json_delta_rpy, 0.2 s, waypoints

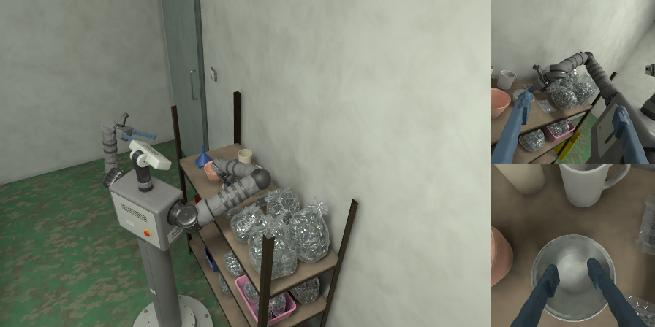R 525 -138 1008, 44 -2 -90, -5 -100 0, 45. L 294 266 1312, 15 -99 -7, -93 -16 32, 124. Camera -844 -1090 2480, 67 42 -62, 54 -84 1

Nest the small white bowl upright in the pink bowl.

{"right": {"position": {"x": 2.9, "y": 0.1, "z": -5.9}, "grip": 0.61}, "left": {"position": {"x": -0.1, "y": 0.0, "z": -0.1}}}
